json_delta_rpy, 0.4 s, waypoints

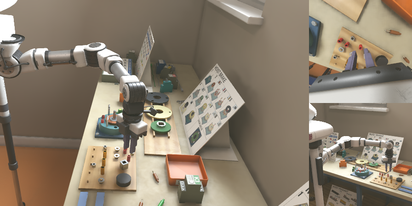R 745 -335 72, 0 1 -100, 65 -76 -1, 23. Base. Camera 692 -1167 684, 13 88 -45, 99 -9 11

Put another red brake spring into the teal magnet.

{"arm": {"position": {"x": 0.9, "y": 0.2, "z": -36.3}, "rotation": {"roll": -0.6, "pitch": -0.3, "yaw": 0.6}}}
